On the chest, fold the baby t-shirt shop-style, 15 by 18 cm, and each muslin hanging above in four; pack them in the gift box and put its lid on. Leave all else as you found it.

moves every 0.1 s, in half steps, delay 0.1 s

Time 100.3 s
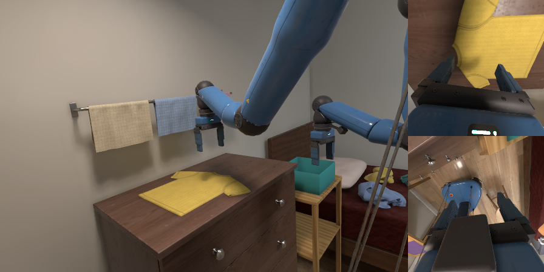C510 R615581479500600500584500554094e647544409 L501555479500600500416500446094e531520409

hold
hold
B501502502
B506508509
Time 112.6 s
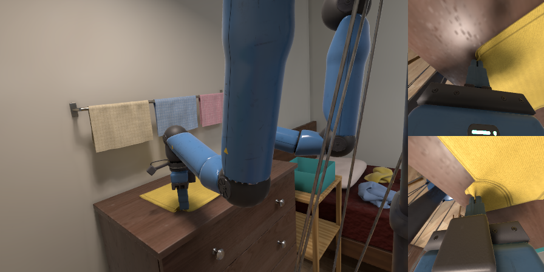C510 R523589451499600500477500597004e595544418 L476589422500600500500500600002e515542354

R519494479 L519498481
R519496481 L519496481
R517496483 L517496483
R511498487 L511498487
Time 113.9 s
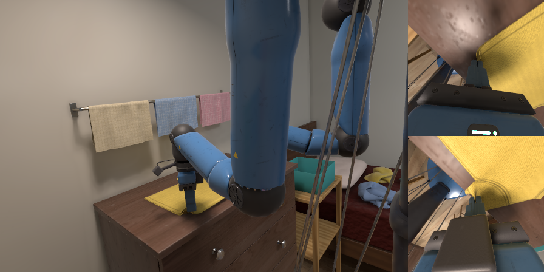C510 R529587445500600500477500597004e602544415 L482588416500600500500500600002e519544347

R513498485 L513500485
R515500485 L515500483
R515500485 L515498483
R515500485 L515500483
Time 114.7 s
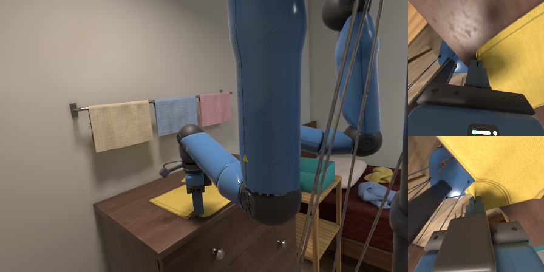C510 R535587438499600500477500597004e610543413 L488588410500600500500500600002e523544340

R506498492 L508500492
R502498496500498500500 L504500496500496500500
R500496500500494498500 L500498500500492500500
R496492504500492498500 L498498502500488500500
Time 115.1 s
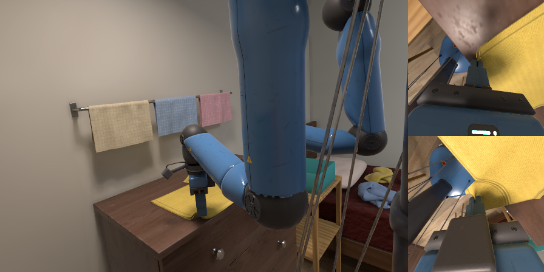C510 R537587436499600500477500597004e612543412 L490588408500600500499500600002e524544337

R494490506500490500500 L498498502500484500500
R492486508500486500500 L496498502500480500500
R490484510500482500500 L496496504500478500500
R487484513500482500500 L496496504500474500500
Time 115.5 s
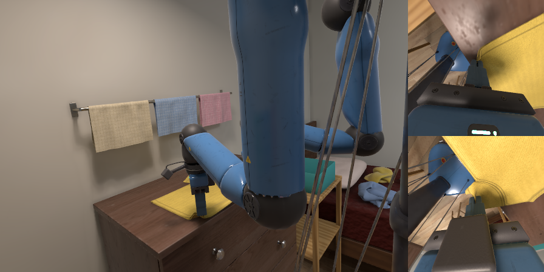C510 R536585438500600500469500595004e610543413 L489587408500600500487500599002e524544338

R485484517500480500500 L494496506500472500500
R483484519500480500500 L492496506500472500500
R483486519500480500500 L492498506500472500500
R479486519502480500500 L492498508500472500500
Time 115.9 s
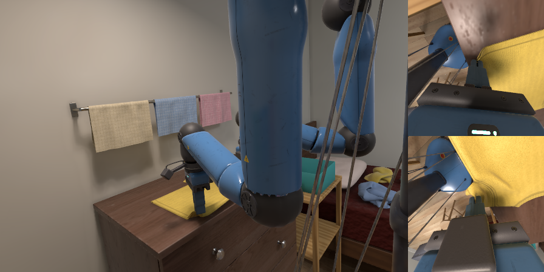C510 R533581441500600499455500589004e605544414 L488586410500600500467500594002e523544340

R479488521502480500500 L492496508500472500500
R477490523500480500500 L492498508500472500500
R477492523500480500500 L492498508500472500500
R477494523500480500500 L492498508500472500500
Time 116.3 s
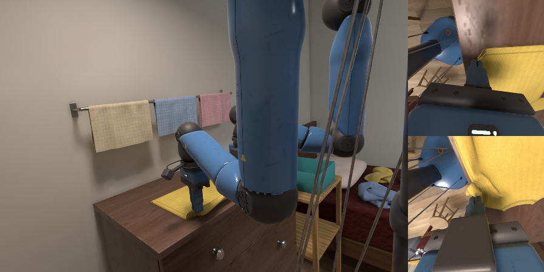C510 R528579446500600500442500581004e598544417 L486586411500600500447500585002e522544342

R477496525500480500500 L492500508500472498500
R475498525500480498500 L490500508500472496500
R475502525500480496500 L490500508500472496500
R477504523498482496500 L490500510500472494500
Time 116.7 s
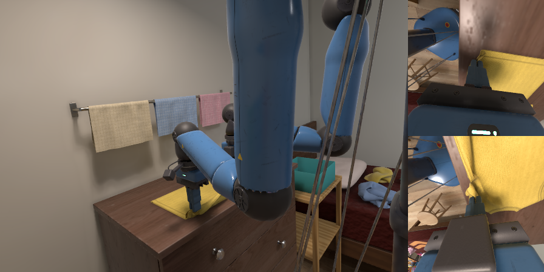C510 R522578451501600500430501571004e591543420 L484586413501600500430501572002e521544345

R485504515500488498500 L492500508500474492500
L496500504500484496500
hold
R502498498500500500500 L500500500500500500500
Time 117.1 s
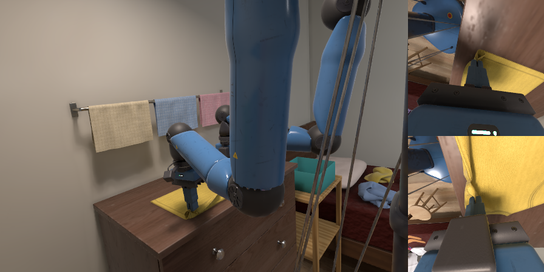C510 R519579455503600500424503565004e587543422 L483586415506600500419504558002e519544347

hold
hold
hold
hold
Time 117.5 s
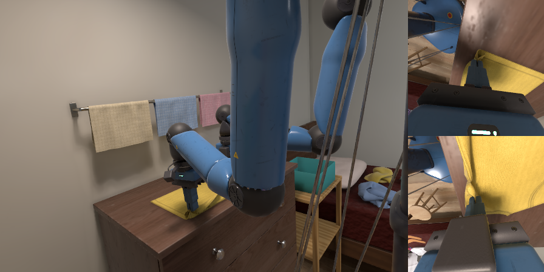C510 R519579454503600500424503565004e587543422 L483586415506600500419505558002e519543347

hold
R500498500
hold
R500500500
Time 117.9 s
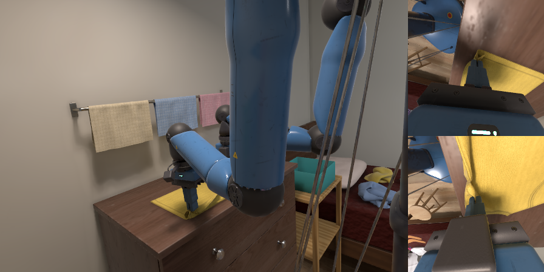C510 R519579454503600500424503565004e587543422 L483586415506600500419505558002e519543347

hold
hold
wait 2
R496500506500496500500 L500498502500494498500
R490502510498490500500 L498500504498486496500
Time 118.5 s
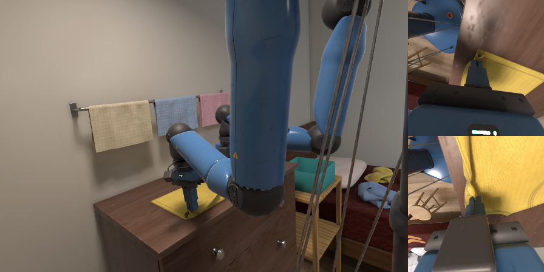C510 R519579455503600500424503565004e587543422 L483586415506600500419505558002e519543347

R485506515498486498500 L494500504498482496500
R483508519500484498500 L494502506498480496500
R481506521500482500500 L494502508498476494500
R481508519498482500500 L492502506498474494500
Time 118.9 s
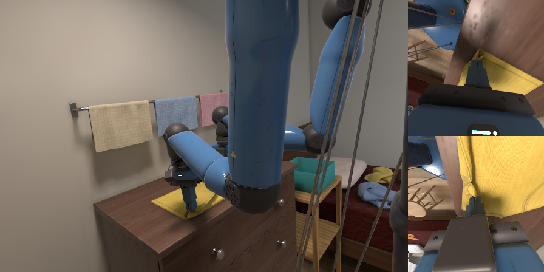C510 R516580458504600499418504557004e583542424 L482586416509600500412508547002e517543349

R483508517498484498500 L494502504498476494500
R485508517500484498500 L496502504498478494500
R487510515500482498500 L496500506498480494500
R489512513498484496500 L496502504496480494500
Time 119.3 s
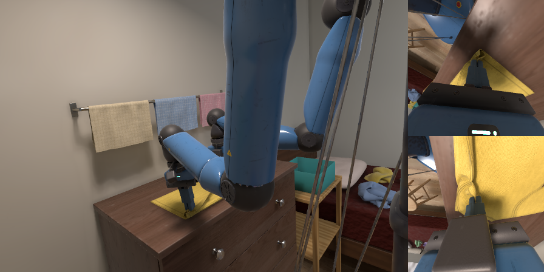C510 R512582462505600499412505546004e578541427 L480587418513599500406513530002e515543352

R489512513498484496500 L496504504496480492500
R489514513498482494500 L496504504498480492500
R488514511496484492500 L496504502498480494500
R488514509496486492500 L496504502496482494500
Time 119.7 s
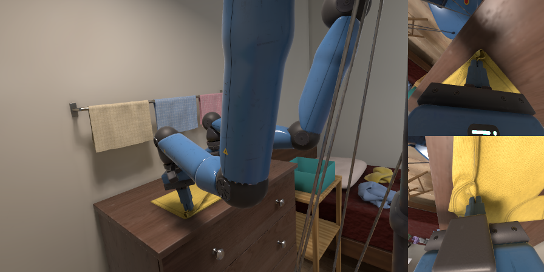C510 R509585465510600498406510534004e574539430 L479588419519598500403519515002e513542354

R492512508498486494500 L496504502496484494500
R494512506498488494500 L498502502498486494500
R494508504498492494500 L500502502498490496500
R496504502498494496500 L500502502498494498500
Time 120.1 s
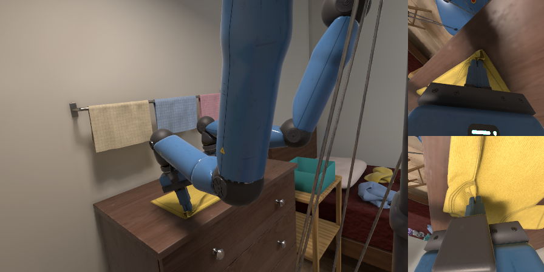C510 R507588466515599496404516524004e569537432 L479589419523597500403523502002e512542355

hold
hold
hold
hold
hold
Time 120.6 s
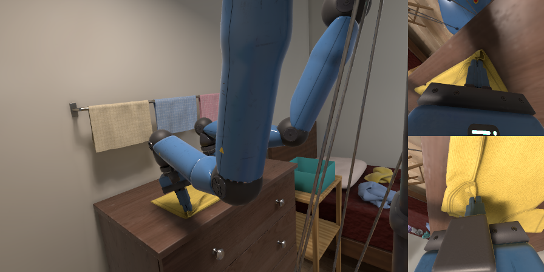C510 R507589467517598496404518522004e568537433 L479589419524597500403524500002e511542356

hold
R502500500
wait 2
R500500500
R500500500500500500510 L500498500500500500510
R498500500500500500506 L498498500500500500508
R494498502500500500513 L496498500500500500514
R494498502 L494498500
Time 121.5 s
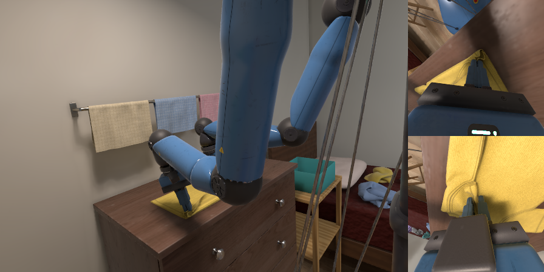C510 R507589467517598496404518522014e568537433 L478589419524597500403524500008e511542356

R494498500500500500509 L494498500500500500511
R494498500 L494498498
R494498500500500500507 L496498498500500500516
R496498500 L496498500
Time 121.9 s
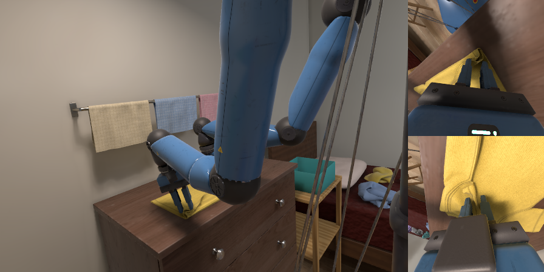C510 R505588467517598496404518522029e566536433 L477588419524597500403524500029e511542356

R496498502500500500507 L494498500500500500506
R494498502 L494500498
R494498500 L496500498
R496498500 L496498500
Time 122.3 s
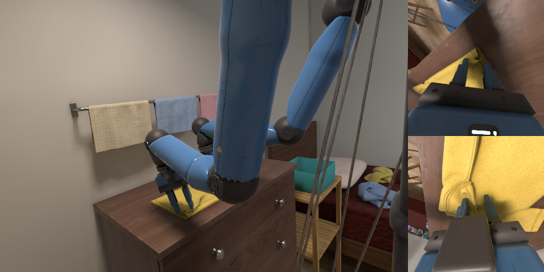C510 R504588468517598496404518522037e565535434 L476588419524597500403524500036e510541357

L498498500
hold
hold
R498500500500500502500 L498500500500500504500
R494502500502500506500 L496500500500500506500
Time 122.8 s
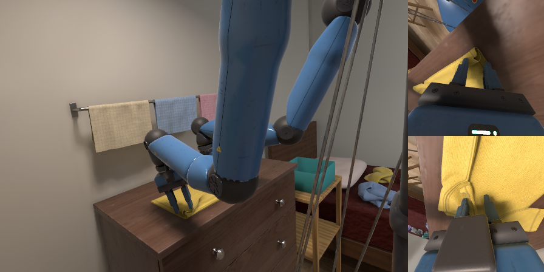C510 R504588468517598496404518522037e565535434 L475588419524597500403524500036e510541357

R490502502502500508500 L492500500500500508500
R488502503502500508500 L490500498501500512500
R486502503502500508500 L488500499501500514500
R486502503502500508500 L488500501501500512500
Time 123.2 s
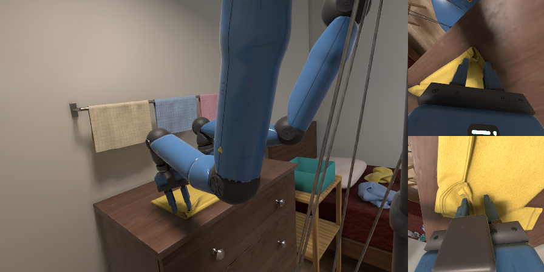C510 R502589468512599497403513522037e566536434 L474588419518598500402518500036e511542356

R486500503502500508500 L486500501501500512500
R484500503500500510500 L486500501501500512500
R484500503500500510500 L486498499499500512500
R484500505502500508500 L484498499499500514500
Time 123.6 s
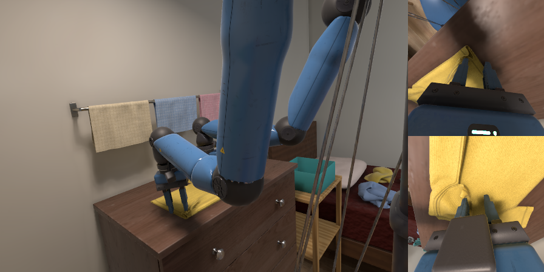C510 R498589469506600498403506522037e566536433 L471588419508600500400508500036e512542355

R482498505502500506500 L484498501501500512500
R480498505502500506500 L486498501500500506500
R480496505 L484496503
R480492507 L482494507
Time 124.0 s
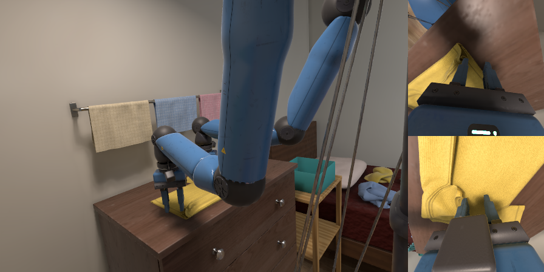C510 R494589470501600500403501522037e565535434 L467588419500600500400500500036e512542355

R478488509 L482490509
R480486511 L482488509
R484486509 L486490507
R490492504 L490492506
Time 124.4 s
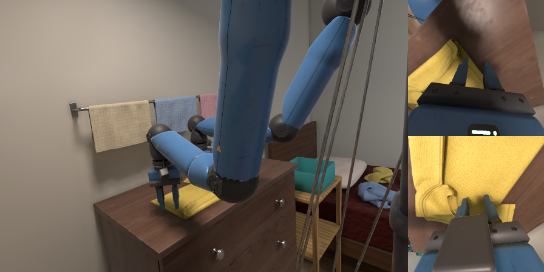C510 R490586472500600500403500522037e561533436 L463586421500600500400500500036e510541358

R494494502
L500498500
hold
hold
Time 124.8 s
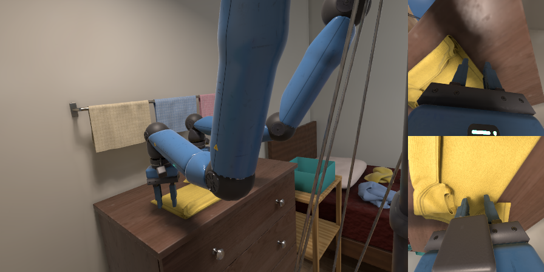C510 R488585472500600500403500522037e559532436 L462585422500600500400500500036e509541359

R496500510500500500497 L494498510
R489500521500500500494 L485498523500500502496
R483498531 L480498533
R480498537500500500492 L476498539500500500494
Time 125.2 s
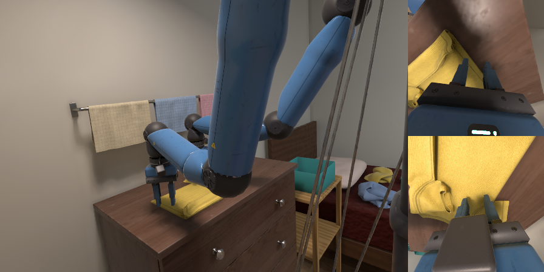C510 R486585475500600500403500522037e558531438 L460585425500600500400500500036e507540361

R478498541 L472498545
R478498543 L472498545500500500497
R480498539 L474498541
R482498535 L476498537
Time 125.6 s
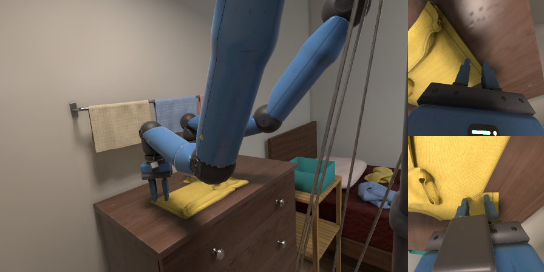C510 R481585484500600500403501522033e551525444 L454585435500600499400500500029e501536370

R482502533 L480502533
R483506531 L481506531
R483510531 L483510529
R483512529 L483514527
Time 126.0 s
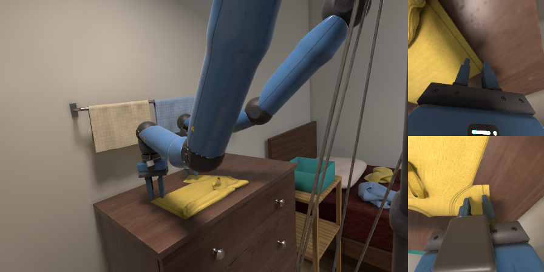C510 R477586492500600500403500522029e546519449 L449586442500600499400500500029e496532377

R487514521 L487514521
R493512512 L493512514
R496510506 L496510506
R500508502 L500508500
